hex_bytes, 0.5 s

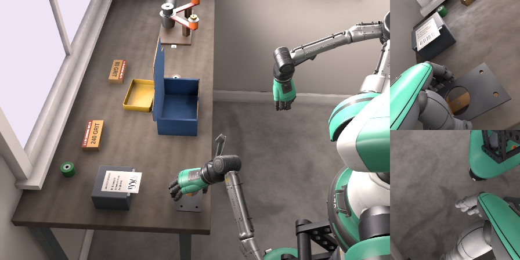R 322 908 1007, -5 66 75, 37 70 -61, 96, tips 15 -12 123, 21 106 124, 4 106 125, -13 107 122, -28 104 102. L -6 1015 649, 1 100 10, 100 0 -7, 70, tips 15 -3 125, 21 -88 125, 4 -88 125, -13 -89 121, -28 -89 109. Base. Camera 1905, 1 75 66, 100 -1 0

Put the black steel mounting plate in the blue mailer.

7F98047FD800800800000800800800800800800800800800800800800800800800486A3E5488087F579E6C0800800800800800800800800800800800800800800800800800800
